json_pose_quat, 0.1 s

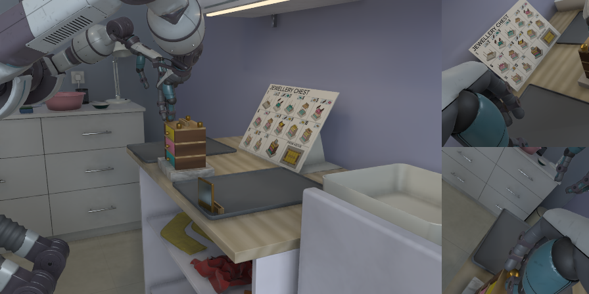R 557 134 184, 2 4 -100, -32 95 3, 5, tips 22 46 152, 34 73 154, 8 70 153. L 500 411 271, 5 -1 -100, -97 23 -6, 28, tips 22 -34 153, 34 -83 155, 9 -82 154. Base. Camera 529 -1208 388, 15 96 -23, 99 -15 0
{"right": {"position": [0.557, 0.134, 0.184], "rotation": [0.012, -0.162, 0.987, 0.018], "gripper": 0.005, "thumb": [0.022, 0.046, 0.152], "index": [0.034, 0.073, 0.154], "middle": [0.008, 0.070, 0.153]}, "left": {"position": [0.500, 0.411, 0.271], "rotation": [0.017, -0.620, 0.784, -0.022], "gripper": 0.028, "thumb": [0.022, -0.034, 0.153], "index": [0.034, -0.083, 0.155], "middle": [0.009, -0.082, 0.154]}, "base": [0.000, 0.000, 0.000]}

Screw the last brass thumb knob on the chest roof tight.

{"right": {"position": [0.557, 0.134, 0.185], "rotation": [0.020, -0.014, 1.000, 0.018], "gripper": 0.000, "thumb": [0.024, 0.065, 0.145], "index": [0.031, 0.061, 0.150], "middle": [0.008, 0.064, 0.150]}, "left": {"position": [0.501, 0.412, 0.270], "rotation": [0.017, -0.620, 0.784, -0.021]}}
